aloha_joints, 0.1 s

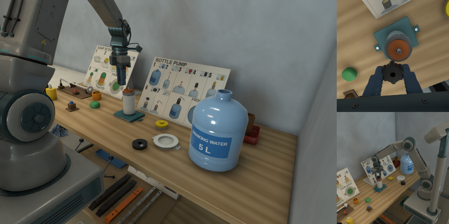R joints -15 23 7 101 -3 56 -136, 523 171 179, -1 0 -100, -36 -93 0, 33. Torso joints 427. Base. Camera -71 -474 429, 76 49 -42, 56 -83 5
[-0.257, 0.410, 0.122, 1.771, -0.055, 0.970, -2.371, 0.30, 0.427, 0.000, 0.000, 0.000]

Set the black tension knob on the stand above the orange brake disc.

[-0.250, 0.431, 0.077, 1.741, -0.045, 0.973, -2.430, 0.21, 0.426, 0.000, 0.000, 0.000]
